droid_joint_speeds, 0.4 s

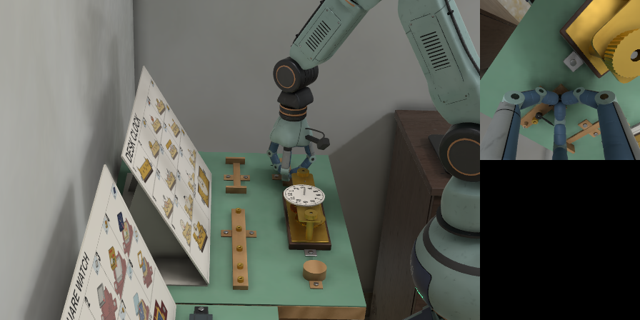R joints 31 13 125 11 33 -56, 303 -198 819, 0 0 -100, 96 27 0, 6, tips 0 -11 133, 10 6 133, -9 5 134. Torso joints 166. Base. Camera 470 1387 1687, -3 -89 -46, -100 2 4

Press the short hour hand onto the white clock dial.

[0.00, -0.03, -0.01, -0.01, 0.03, 0.01, 1.00, 0.000, 0.001, -0.006, -0.003, -0.003, -0.008, 0.004, -0.002, -0.010, 0.000, 0.000, 0.000, 0.000]
